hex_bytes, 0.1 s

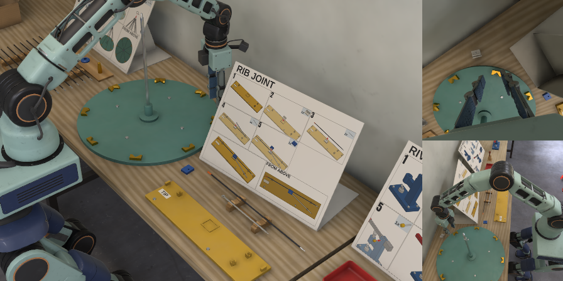R 16 1123 1654, 1 100 0, 39 0 -92, 44. Base. Camera 1217, 0 62 79, 100 0 0

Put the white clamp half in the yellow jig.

8AE78D87D801818809AD9800800800
